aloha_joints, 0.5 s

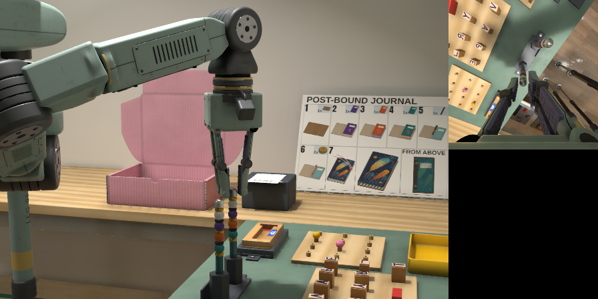R joints 65 108 -66 111 -63 104 113, 628 -31 170, 0 0 -100, -86 -51 0, 20. Torso joints 566. Camera 898 -979 369, -28 95 -14, 96 29 0
[1.131, 1.892, -1.151, 1.942, -1.105, 1.819, 1.969, 0.16, 0.566]

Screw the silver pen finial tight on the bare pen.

[1.116, 1.863, -1.133, 1.943, -1.122, 1.850, 0.899, 0.16, 0.566]
